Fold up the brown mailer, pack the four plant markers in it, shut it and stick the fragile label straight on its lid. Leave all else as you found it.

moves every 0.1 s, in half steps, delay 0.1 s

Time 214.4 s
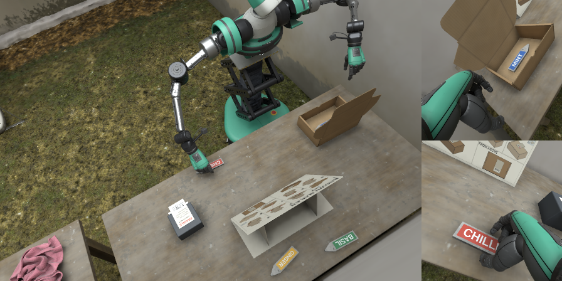C558 R455813406523597510542500409028t516518625i515578626m506544574r490540566l478539560e426743502 L638774508501600500495500600036t515488624i515418626m507456574r490459566l479461560e653736615

Rt499505500
R498510502i500493499
Rt500506499i501492499
Rt500506499
Ri500499500
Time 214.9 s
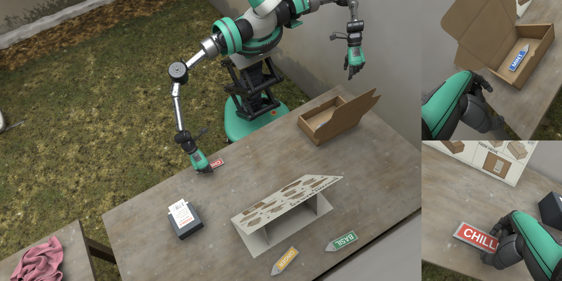C558 R455813406523597510541500409021t516522625i515573625m506544574r490540566l478539560e426743502 L638774509501600500495500600036t515488624i515418626m507456574r490459566l479461560e653736615

Rt500513497i501487497m500500499r500500499l501500499
Rt501527492i503474492m500500497r500500497l501500497
Rt503537485i505463485
Rt503536486i506464486m500500497r500500497l501500497
Rt503536486m500500497r500500497l501501497
R500508502m500500497
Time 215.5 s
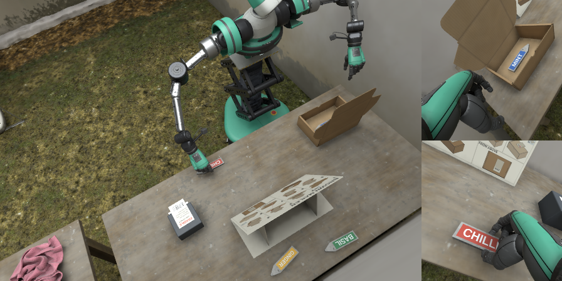C558 R455813406523597510542500409018t515525624i516571625m506544570r490540562l479539556e426743502 L638774509501600500495500600036t515488624i515418626m507456574r490459566l479461560e653736615

Rm500500497r500500497l500500498
Rm500500497r500501497l500500498
R498500502
R498486500m500500497r500501498l500501498
R500460500
